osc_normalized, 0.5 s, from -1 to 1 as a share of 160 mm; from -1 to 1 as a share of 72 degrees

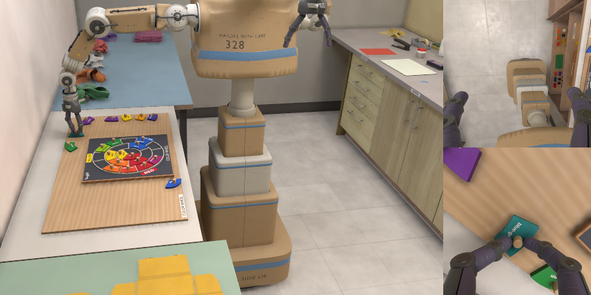R -16 -720 34, 0 0 -100, 76 65 0, 15, tips 0 -15 146, 0 16 146. L 394 109 508, 0 0 -100, 0 -100 0, 126, tips 0 75 146, 0 -74 147. Base. Camera 1718 -435 897, -85 17 -49, 18 98 3

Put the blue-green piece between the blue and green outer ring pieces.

[0.013, 0.031, 0.204, 0.000, 0.002, 0.050, 1.00, 0.000, 0.040, -0.017, 0.000, -0.062, -0.022, 0.000, 0.000, 0.000, 0.000, 0.000, 0.000, -1.00, 0.000, 0.000, 0.000, 0.000, 0.000, 0.000, 0.000, 0.000, 0.000]
